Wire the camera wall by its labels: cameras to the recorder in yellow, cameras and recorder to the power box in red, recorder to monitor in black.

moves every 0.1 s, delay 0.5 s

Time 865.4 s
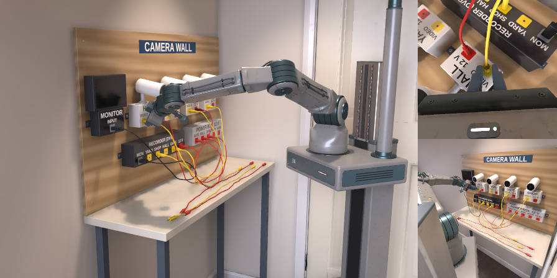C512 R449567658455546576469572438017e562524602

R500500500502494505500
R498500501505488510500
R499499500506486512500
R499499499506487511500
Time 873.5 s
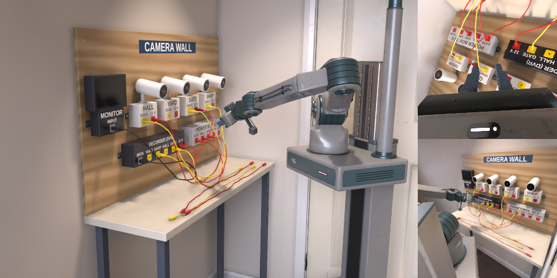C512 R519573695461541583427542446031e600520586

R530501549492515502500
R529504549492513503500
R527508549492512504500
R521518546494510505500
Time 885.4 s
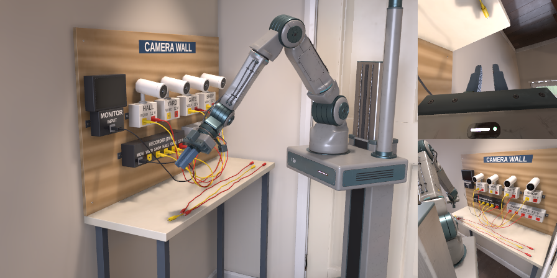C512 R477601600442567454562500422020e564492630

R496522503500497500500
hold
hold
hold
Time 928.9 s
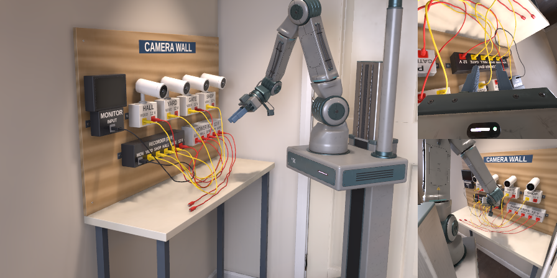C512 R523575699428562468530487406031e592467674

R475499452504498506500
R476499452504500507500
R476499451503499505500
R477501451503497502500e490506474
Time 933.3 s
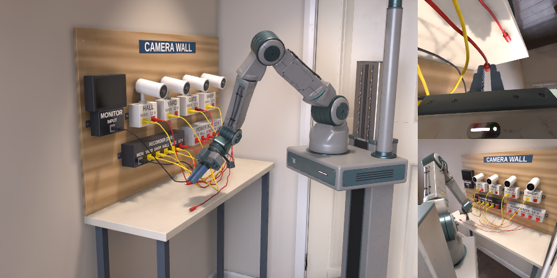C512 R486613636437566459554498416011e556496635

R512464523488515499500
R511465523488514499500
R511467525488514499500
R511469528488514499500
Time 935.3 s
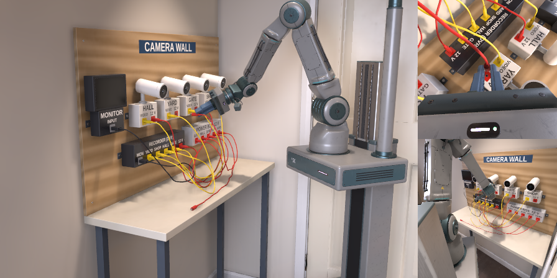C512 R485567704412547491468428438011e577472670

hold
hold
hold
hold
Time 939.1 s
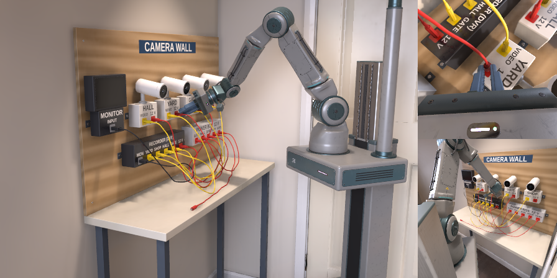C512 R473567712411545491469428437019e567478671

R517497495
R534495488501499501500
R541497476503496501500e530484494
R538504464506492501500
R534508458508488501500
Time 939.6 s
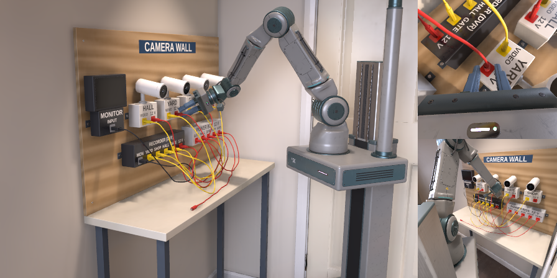C512 R473567712411545491470428437027e567478671

R532509457509487500500
R528511456509485499500
R523512456508484497500
R516512457508483496500
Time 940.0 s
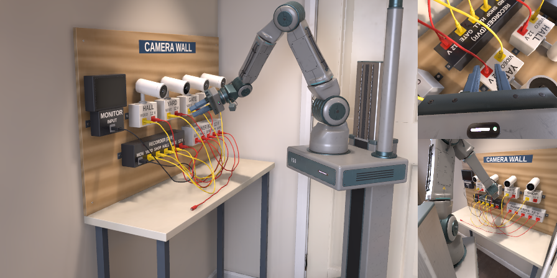C512 R488566702411545488474431433027e579471670

R511512457508483496500
R504514455509484498500
R499515452510485501500e490505480
R493515450510487505500
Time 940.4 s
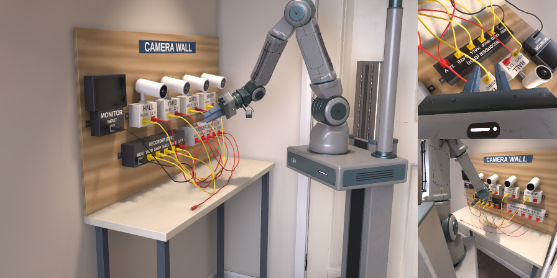C512 R500571683416548476489441420027e587468668

R489514450511488507500
R488515451511487507500
R489516451511486505500
R489519452511486504500
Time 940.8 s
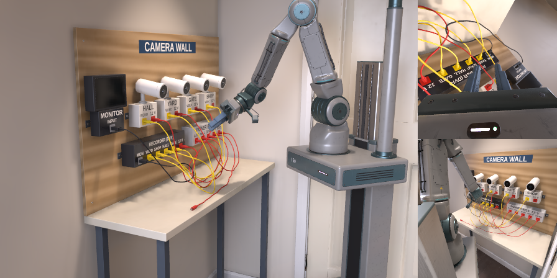C512 R503577664424555464508453412027e586469663

R490524456511486503500
R491533463511486502500e477525466
R492541470511485501500e472531465
R494548480510485501500
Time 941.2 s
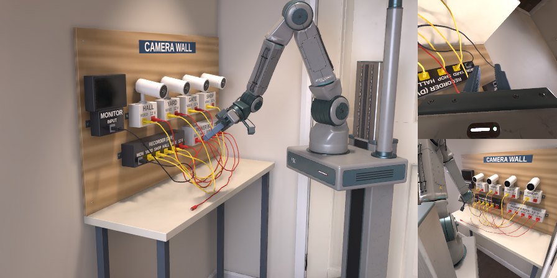C512 R498583642427554458529469409027e579474651

R496552490510487501500
R497554498509488501500
R496553502508489501500e468545482
R494546505506492501500e473542486
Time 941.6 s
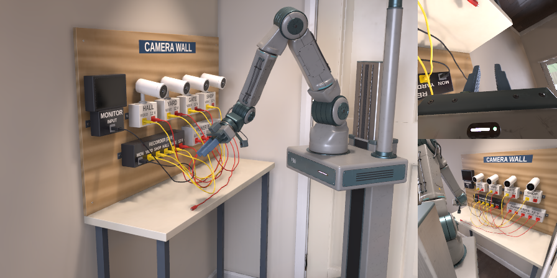C512 R494597626435560453549485414027e569484637

R494536504504495500500e480534491
R496520503
hold
hold
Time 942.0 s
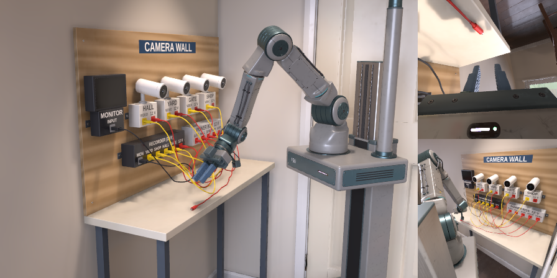C512 R492620623443565450564497424027e554503628

hold
hold
hold
R497509497500499500500
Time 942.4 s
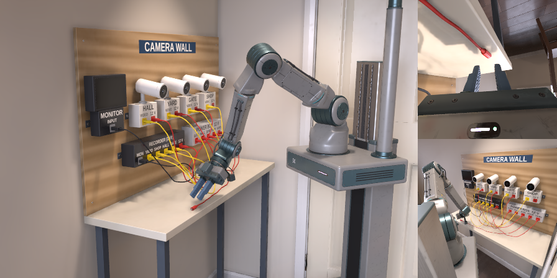C512 R490630624446567450568500427027e549512625

R495518495500498501500
R496520496
R499515499
R500508500
hold
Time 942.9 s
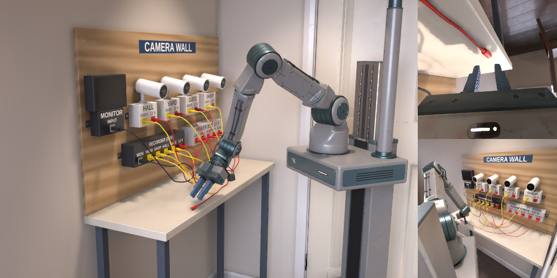C512 R490630624446567450568500426027e548513625

hold
R500499500500500500473
hold
R500500500
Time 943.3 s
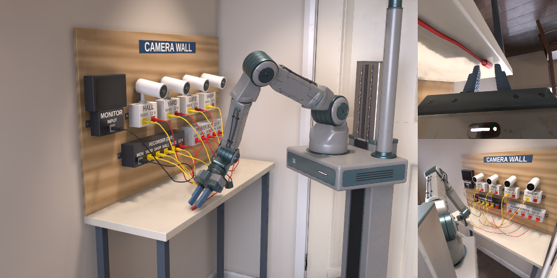C512 R488638623446567449569500428027e545519624

hold
hold
hold
R500481500
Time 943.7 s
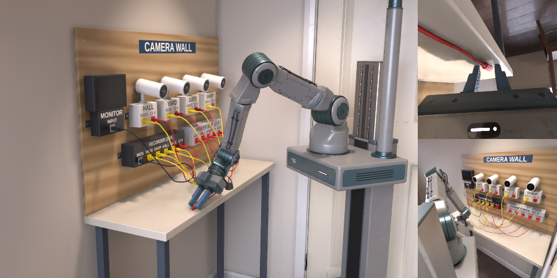C512 R488638623446567449569500428011e545519624

R500461502499502499500e517465507
R501449506497505499500e522456512
R502447511495507499500e523455519
R504447517493508499500e524455525
R507449524493509499500e525458528
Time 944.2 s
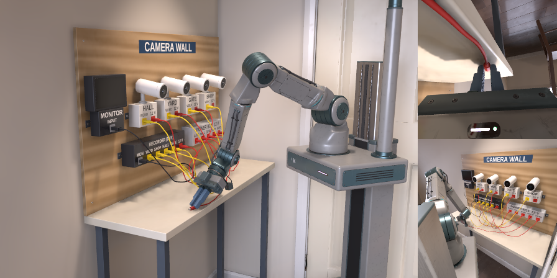C512 R488637623446567449569500428011e546517625

R510455531492510499500e524463530
R513460536492511499500e523467531
R516464540492511499500e523470532
R518466541492511499500e524473532
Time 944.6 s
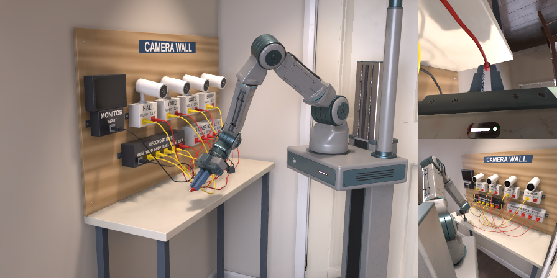C512 R489616626443565450563495422011e556497632

R519468542491511498500e526475532
R519469542491511497500
R519472544491510497500
R520475545491509496500
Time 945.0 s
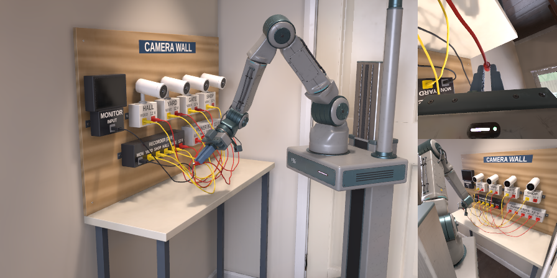C512 R494596640436560452550485415011e566482646

R520479547491509495500
R521482548491510495500
R521487550491511496500
R521491551491511497500
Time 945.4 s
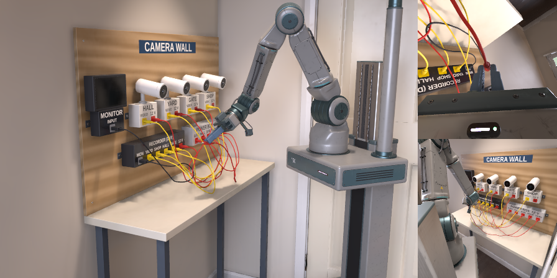C512 R502583659430556456535472410011e578472660

R520493552491512499500
R519494553491514500500
R520495553492515501500e491504514
R520495553493515501500e489505514
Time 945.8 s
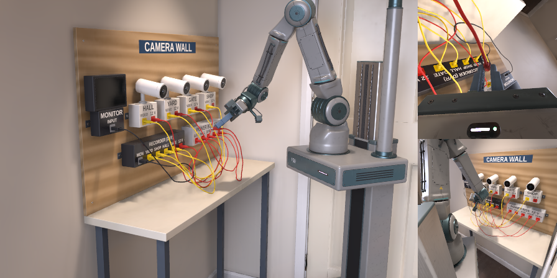C512 R512574679427554459519458411011e588468671

R520495553493515500500
R520496554493514500500
R521496554493513500500
R521496553493512499500
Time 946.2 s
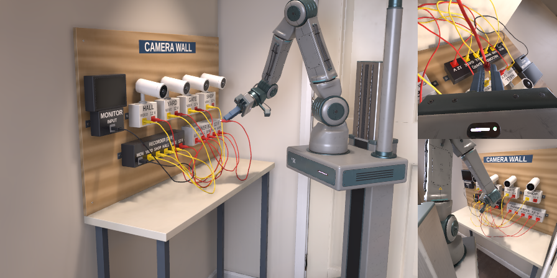C512 R521571702420550466502446416011e586469678

R521496552493511499500
R521496553493510499500e485514527
R516496554494509499500e484517529
R509497555495508499500
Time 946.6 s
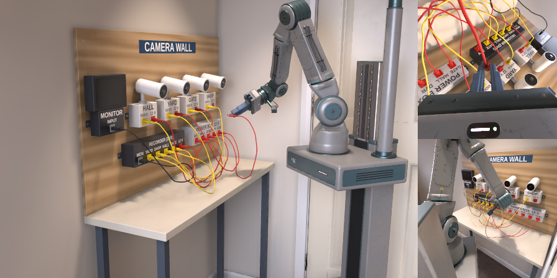C512 R530569725414547479485438423011e581472686

R495499553497505500500
R482500550499502500500
R468502543
R460503536
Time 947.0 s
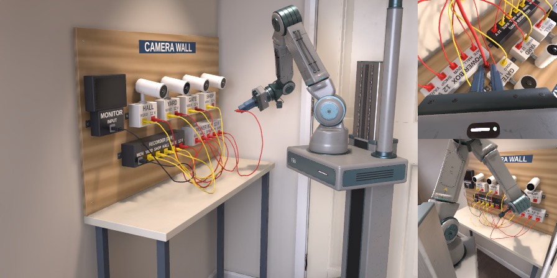C512 R539567748412547488472430434011e575477698

R460502528e481520511
R466502521
R480501511
R493500503
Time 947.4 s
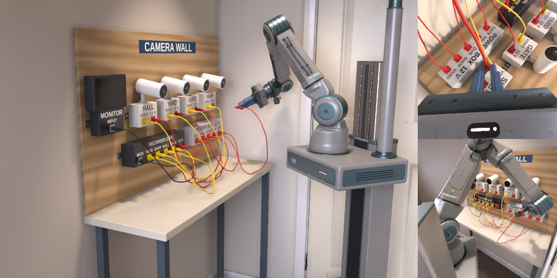C512 R535567771412547490468428438011e568487710

hold
hold
R499499501
R495498505
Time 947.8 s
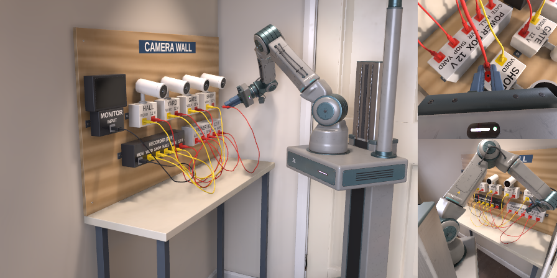C512 R520568782412547490469428438011e562493714

R490497509
R488498509500500501500
R490499507
R491499504
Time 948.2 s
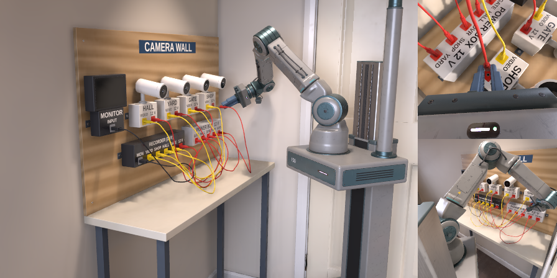C512 R519568782412546491469428438011e562493713

R492499503
R492500504
R492500505
R490499505
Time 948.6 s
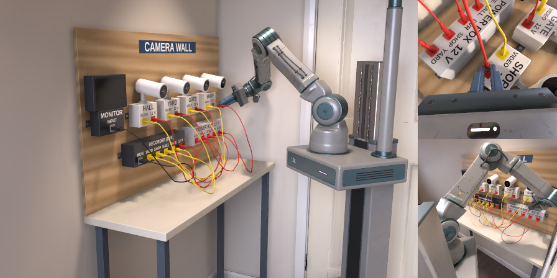C512 R515567786412546491469428438011e561495715

R488499506501500501500
R488499506
hold
hold
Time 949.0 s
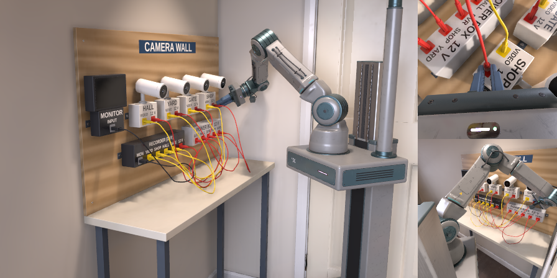C512 R512567787412546491469428438011e560497716

hold
hold
R488499504
R487500504
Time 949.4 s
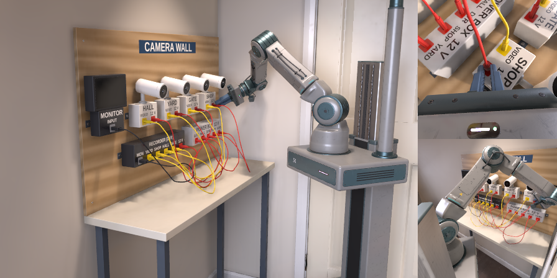C512 R512567788412547489469428438011e560498717

hold
hold
hold
hold
